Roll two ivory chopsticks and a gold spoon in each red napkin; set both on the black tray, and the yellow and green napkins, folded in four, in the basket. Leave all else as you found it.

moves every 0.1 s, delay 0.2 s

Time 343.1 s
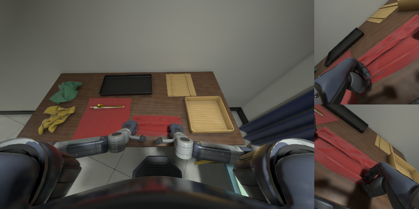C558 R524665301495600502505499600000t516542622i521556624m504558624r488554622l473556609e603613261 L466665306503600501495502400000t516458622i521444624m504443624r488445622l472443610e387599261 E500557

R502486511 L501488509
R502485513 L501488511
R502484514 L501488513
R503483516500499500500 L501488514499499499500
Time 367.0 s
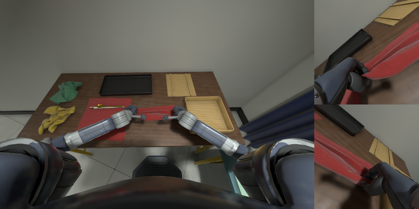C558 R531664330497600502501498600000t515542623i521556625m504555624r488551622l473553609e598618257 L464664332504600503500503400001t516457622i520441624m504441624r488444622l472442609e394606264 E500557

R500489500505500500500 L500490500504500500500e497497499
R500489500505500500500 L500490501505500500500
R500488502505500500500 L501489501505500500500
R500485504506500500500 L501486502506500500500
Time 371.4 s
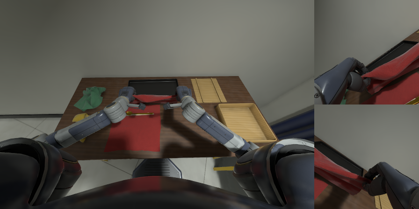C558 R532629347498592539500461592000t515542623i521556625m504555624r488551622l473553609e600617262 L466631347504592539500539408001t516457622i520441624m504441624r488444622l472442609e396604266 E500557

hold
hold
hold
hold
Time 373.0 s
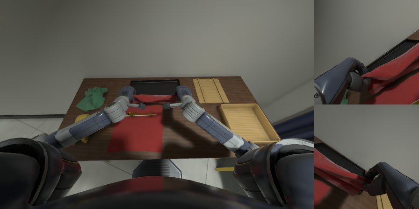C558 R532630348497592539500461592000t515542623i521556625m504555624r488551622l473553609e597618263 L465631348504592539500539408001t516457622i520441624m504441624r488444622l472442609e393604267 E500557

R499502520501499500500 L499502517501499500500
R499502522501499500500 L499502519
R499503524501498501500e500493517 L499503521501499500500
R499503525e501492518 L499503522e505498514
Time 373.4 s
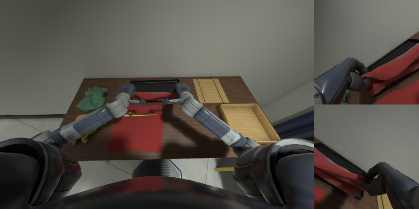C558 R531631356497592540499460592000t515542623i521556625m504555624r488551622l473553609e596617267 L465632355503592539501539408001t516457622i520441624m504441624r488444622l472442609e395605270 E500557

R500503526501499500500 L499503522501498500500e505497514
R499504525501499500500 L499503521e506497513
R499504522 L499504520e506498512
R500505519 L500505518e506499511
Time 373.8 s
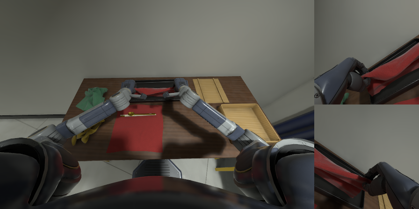C558 R531633367496592540497460592000t515542623i521556625m504555624r488551622l473553609e595614274 L464634365502592540503540408001t516457622i520441624m504441624r488444622l472442609e397604276 E500557

R501506517 L500506516e506500509
R500507515 L500507514e506500508
R500509514 L500509514e506500508
R500511514 L500511514e507501508
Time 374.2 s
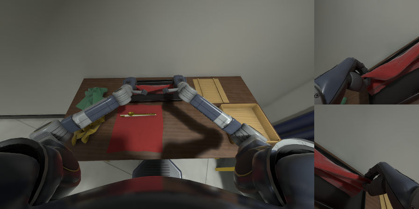C558 R530635376495591540497460591000t515542623i521556625m504555624r488551622l473553609e594612280 L464637373502592540503540408001t516457622i520441624m504441624r488444622l472442609e399603280 E500557

R500512513 L500512513e507502507
R501512512 L500512512e507502507
R500511512 L500511512e507501507
R500510511 L500510511e507501507
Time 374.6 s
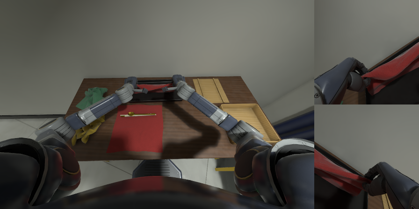C558 R530641383495591540497460591000t515542623i521556625m504555624r488551622l473553609e592611283 L464642379502592540503540408001t516457622i520441624m504441624r488444622l472442609e402603283 E500557

R500509509 L500509510e507501506
R501508509 L501508509e507501506
R500506508 L500507508e506500505
R500506508 L500506507e506501505
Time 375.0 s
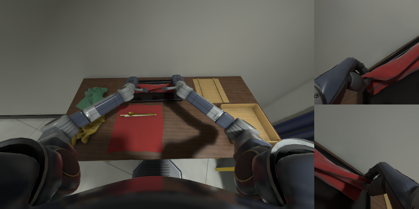C558 R530645387495591540497460591000t515542623i521556625m504555624r488551622l473553609e589611286 L464646384502591540503540409001t516457622i520441624m504441624r488444622l472442609e405604286 E500557

R500506508 L500506508e506500506
R500506508 L500506509e506499507
R500506510 L500505510e507499508
R501506512 L500506511e508499508
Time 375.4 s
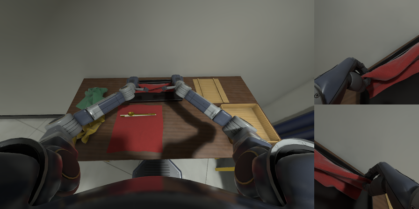C558 R530649392495591540497460591000t515542623i521556625m504555624r488551622l473553609e588610288 L464650389502591540503540409001t516457622i520441624m504441624r488444622l472442609e407604288 E500557

R501506513 L500506513e509498510
R500506512 L500505513e509497510
R500505512 L500505512e509497509
R500503511 L500504511e509498509
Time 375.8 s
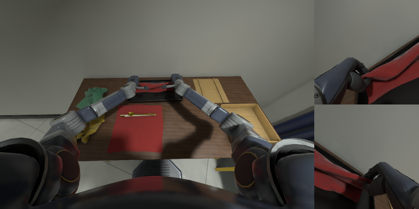C558 R530652397495591540497460591000t515542623i521556625m504555624r488551622l473553609e585608291 L464653395502591540503540409001t516457622i520441624m504441624r488444622l472442609e410604291 E500557

R500504509 L500504510e508498508
R500505508 L500504509e508498508
R501504508 L500504508e508498507
R500504508 L500505507e508499506
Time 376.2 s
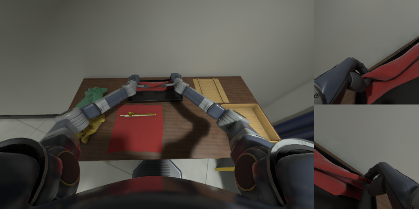C558 R530654402495591540497460591000t515542623i521556625m504555624r488551622l473553609e582607295 L464655400502591540503540409001t516457622i520441624m504441624r488444622l472442609e414603294 E500557

R500504507 L500504507e508499506
R500503506 L500503506e508499506
R501502504 L500502504e506499504
R500501502 L500501502e504499503
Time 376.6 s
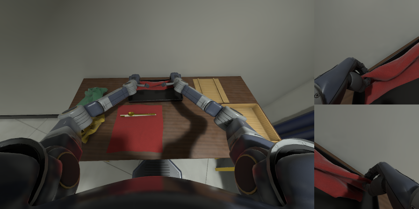C558 R530656406495591540497459591000t515542623i521556625m504555624r488551622l473553609e579606297 L464658403502591540503540409001t516457622i520441624m504441624r488444622l472442609e417602297 E500557

Le503499502
hold
hold
hold
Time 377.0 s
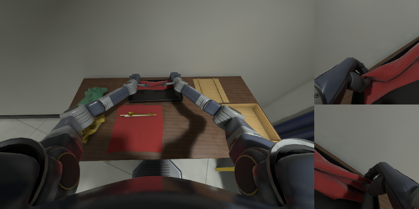C558 R530657408495591540497459591000t515542623i521556625m504555624r488551622l473553609e578605299 L464658405502591541503540409001t516457622i520441624m504441624r488444622l472442609e418602298 E500557

hold
hold
hold
hold
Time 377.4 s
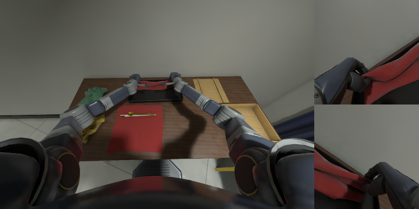C558 R530657408495591540497459591000t515542623i521556625m504555624r488551622l473553609e578605299 L464658405502591541503540409001t516457622i520441624m504441624r488444622l472442609e418602298 E500557

R500500499 L500501499
R500502500 L500503500
R500504500 L500504501
R500504500 L500503500
R500502498501499500500 L500501498501500500500
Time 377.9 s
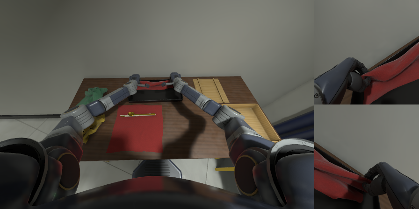C558 R530658408495591540497459591000t515542623i521556625m504555624r488551622l473553609e577605299 L464659405502591541503540409001t516457622i520441624m504441624r488444622l472442609e418602298 E500557

R499499495502499500500 L500500495502500500500
R500498492503500500500 L500499492504500500500
R501499490504500500500 L500499490505500500500
R501499489505500500500 L500499488504500500500
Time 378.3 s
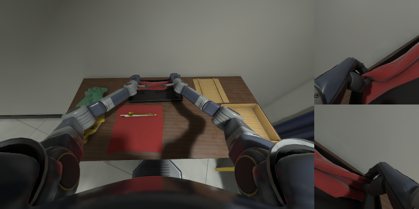C558 R530659407495591542496458591000t515542623i521556625m504555624r488551622l473553609e577607298 L464661404502591542503542409001t516457622i520441624m504441624r488444622l472442609e419604297 E500557

R500499489505500500500 L500499489504500500500
R500500489504500500500 L500500490504500500500e498507491
R500502490503500501500 L500501490503500500500
R500503490503500501500 L500502490503500500500
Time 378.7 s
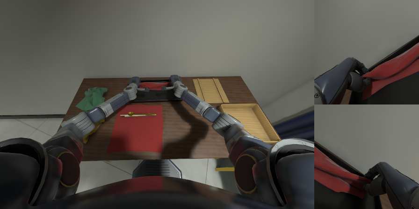C558 R530659404495588547496452588000t515542623i521556625m504555624r488551622l473553609e578612292 L464660401502588548503548412001t516457622i520441624m504441624r488444622l472442609e418609291 E500557

R500503490504500500500 L500503490504499500500
R500503490504500500500 L500502490504500500500
R501504491503500500500 L500503491503500500500
R500503494 L500503493
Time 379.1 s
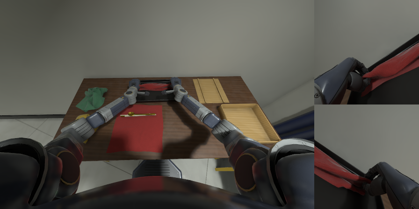C558 R530660400495585552497448585000t515542623i521556625m504555624r488551622l473553609e577617286 L464661397502585552503552415001t516457622i520441624m504441624r488444622l472442609e417613286 E500557

R500502496501500500500 L500501496501500500500
R500501497 L500500498
hold
hold
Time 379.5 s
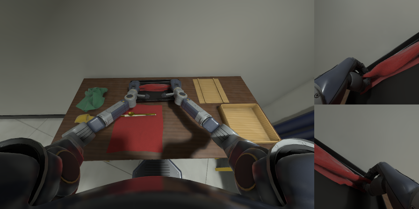C558 R530662398495584554497445584000t515542623i521556625m504555624r488551622l473553609e576620282 L464662395502584555503555416001t516457622i520441624m504441624r488444622l472442609e417616283 E500557

R500500497 L500499497
R500501496 L500500495
R500502495 L500501494
R500502495 L500500495
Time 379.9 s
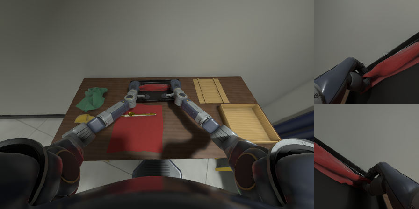C558 R530662397495584555497445584000t515542623i521556625m504555624r488551622l473553609e576620282 L464662394502584555503555416001t516457622i520441624m504441624r488444622l472442609e417616282 E500557

L500500497
hold
hold
hold
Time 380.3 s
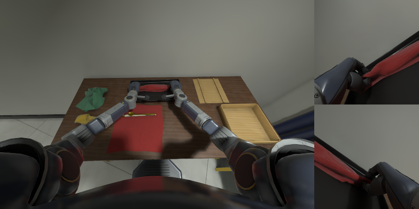C558 R530663396495584555497445584000t515542623i521556625m504555624r488551622l473553609e576621280 L464663393502584555503555416001t516457622i520441624m504441624r488444622l472442609e417617281 E500557

Rt501507498i499493498r500501500
R500498499499500500500t500501499i499498499m500501500r500505500l499505500 L500498499499500500500t500496499
R500498499497500500500t500492501i500505500m500506501r500509500l500508500 L500498499497500500500t500499500i500502500m500501500r500499500l500498500
R501497499497500500500t500492501m500505501r500509500l499508500 L500498499496500500500t499507502i500498501m500497501r500495500l500494500
R501497499497500500500t500485501i500513500m500511500r500509500l500510500 L501497500497500500500t499516502i501491501m500491501r500491500l500490500
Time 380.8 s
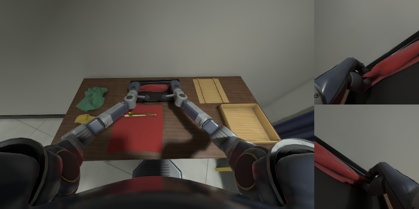C558 R530663396495584553497446584000t515541623i521556625m504556624r488554621l473556609e576621281 L464663393502584554503554416001t516457622i520441624m504441624r488444622l472442609e417616281 E500557

R500498499496500500500t500494500i500504500m500503500r500505500l500506500 L500497500497500500500t499511502i501496501m500496501r500494500l500494500
R500498499497500500500t500490500i500509500m500509500r500510500l500509500 L500498499497500500500t500513501i500491500m500492500r500490500l500491500
R500498499498500500500i500505500l500508500 Ll500493500
Rm500505500
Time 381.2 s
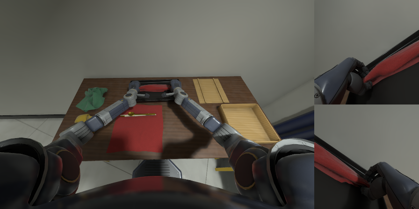C558 R530662396494587549497451587022t515529624i521565625m504565625r488564621l473566609e578618283 L464662393502587549503549413020t515470624i521435626m504435626r488436622l472433609e416614284 E500557

L500499499
R500500499
hold
R500499499i500501500r500501500 Lt500502500m500499500r500499500l500499500
R500497499 L500498498499500500500
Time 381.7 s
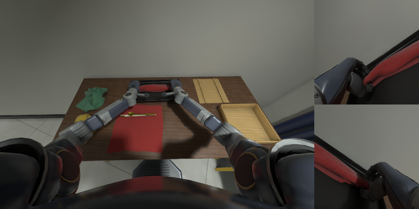C558 R530662396495588548497452588034t515522624i521570625m504571625r488571621l473573609e579618284 L464662393502587548503548413032t515477625i521429625m504429625r488429622l472427609e415613284 E500557

R501495498499500499500t500499500i500502500m500502500r500502500l500502500e504495505 L500495498t500503500i500498500m500498500r500498500l500498500
R501492498r500501500e507493506 L499491498499500500500
R501489498498500500500t500497500i500502500m500503500r500502500l500503500 L499489498498500500500t500502500i500498500m500498500r500498500l500498500
R502487497497500500500 L498487497497500500500
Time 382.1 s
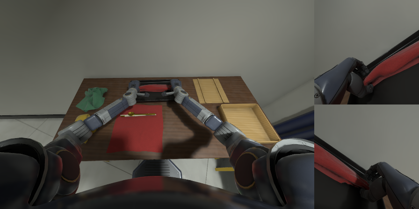C558 R530661395495588547496453588036t515522624i521572625m504572625r487573621l473575609e580617284 L464661392502588547503547412036t515479624i521428625m504428625r488427622l472425609e415613285 E500557

R501486496497500500500t500497500i500502500m500502500r500502500l500502500 L499486496496500500500t500502500i500498500m500498500r500498500l500498500e491487508
R502485496497500500500 L498486496496500500500e491486508
R502486495496500500500i500502500m500502500r500502500l500502500 L498486496497500500500t500502500i500498500m500498500r500498500l500498500e492487507
R503486494495500500500m500501500 L497486494496500500500e491488505
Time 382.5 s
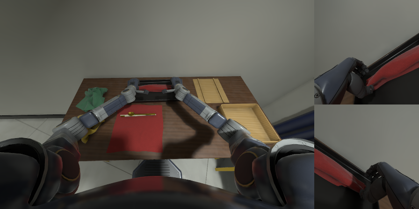C558 R531655394495590543497456590041t515519624i521574625m504575625r487575622l473577610e583614286 L463656391502590543503543410040t515481624i521426625m504426625r488425622l472423609e411609286 E500557

R503486491494500500500t500498500i500502500m500501500r500502500 L497485491495501500500t500502500i500498500m500498500r500498500l500498500e489487504
R505485488494500500500m500501500 L496485488493501499500
R506485486493501501500l500501500 L494485487493501499500
R507485486493501501500i500501500m500501500r500501500 L494485486493501499500i500499500r500499500
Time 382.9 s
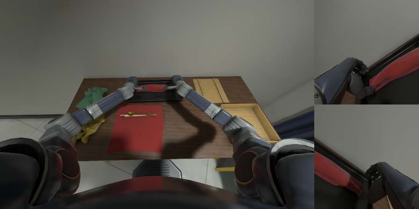C558 R532650391495593536497464593044t515518624i521576625m504576625r487577621l473579610e588610288 L462650388503593537503537407044t514483624i521424625m504423625r488423622l472421610e407604288 E500557

R505487487493500500500m500501500l500501500 L494486487493501500500t501501500m500499500l500499500
R504490490495500500500 L495490489495501500500
R503493493497500501500 L497493492497501500500
R502496496498500500500 L499496496498500500500
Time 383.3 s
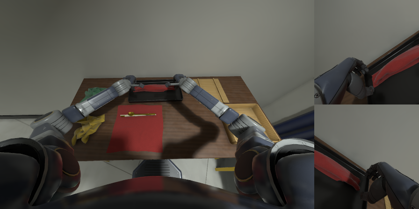C558 R535645386495596528498472596046t514517624i521577625m504577625r487578621l473580610e592606288 L460645383504596528502528404046t515483624i521423625m504423625r488422622l472420610e401598288 E500557

R500498498499500500500
hold
R500500499
hold
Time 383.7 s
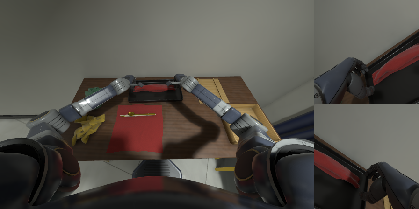C558 R535643384494597525498475597046t514517624i521577625m504578625r487578621l473580610e594605288 L459643381504597525502525403046t515484624i521423625m504422625r488422622l472420610e399596288 E500557

hold
B498503500
B492512500
B483525500
B475536499
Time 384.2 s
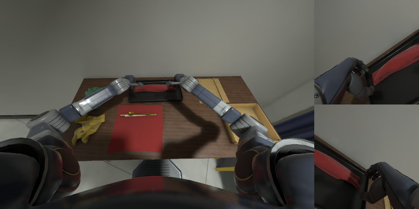C558 R535643384494597524498475597046t514517624i521577625m504578625r487578621l473580610e593605288 L459643381504597525502524403046t515484624i521423625m504422625r488422622l472420610e399596288 E500557

B470543499
B469546499
B470545499
B474539499
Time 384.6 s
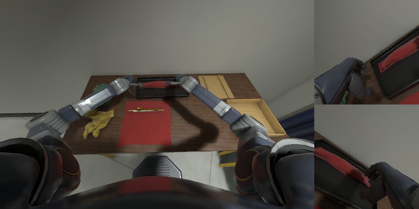C558 R535643384494597525498475597046t514517624i521577625m504578625r487578621l473580610e596605290 L458643381504597525502525403046t515484624i521423625m504422625r488422622l472420610e402596289 E500557

B480529500
B488517500
hold
hold
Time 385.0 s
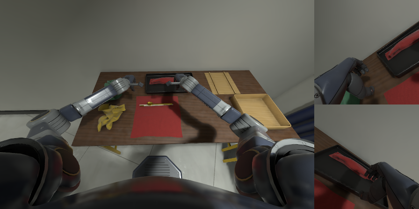C558 R536643385495597525498475597046t514517624i521577625m504578625r487578621l473580610e596605290 L460643382505597525502525403046t515484624i521423625m504422625r488422622l472420610e402596290 E500557

hold
hold
hold
hold
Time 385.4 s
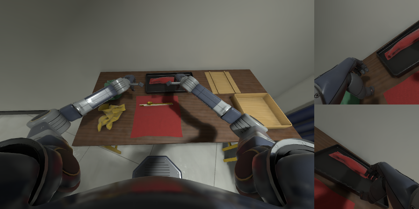C558 R535644384494597524498476597046t514517624i521577625m504578625r487578621l473580610e593605288 L459643381504597524502524403046t515484624i521423625m504422625r488422622l472420610e399596288 E500557

hold
hold
hold
hold
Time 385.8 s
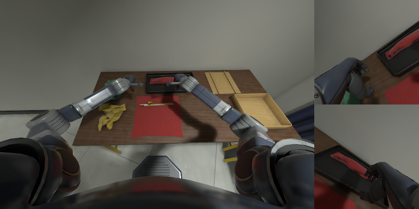C558 R535643384494597525498475597046t514517624i521577625m504578625r487578621l473580610e594605288 L459643381504597525502525403046t515484624i521423625m504422625r488422622l472420610e400596288 E500557

R500500496499500500500 L502500497499500500500
R500502493497500500500 L505502494497500500500
R500504490495500500500 L509504491495501500500
R501506487493501500500 L512506490493501500500
